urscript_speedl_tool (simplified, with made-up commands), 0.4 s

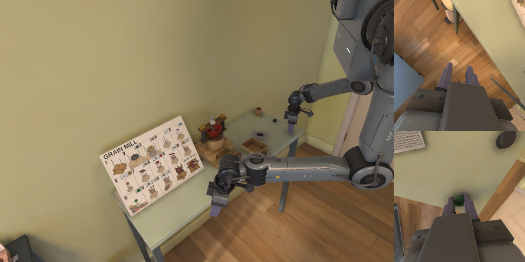R 470 889 1153, 0 100 0, 35 0 94, 25. L -1 741 538, -25 97 5, 19 0 98, 34. Base. Camera 908, -5 59 80, 100 9 0

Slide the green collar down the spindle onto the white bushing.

right: speedl(in_tool([0.063, -0.060, -0.120, 0.00, 0.00, 0.00]), a=5)
right: rq_move(216)
left: speedl(in_tool([0.000, 0.000, 0.000, 0.00, 0.00, 0.00]), a=5)
left: rq_move(162)
set_base([0.000, 0.000, 0.000])
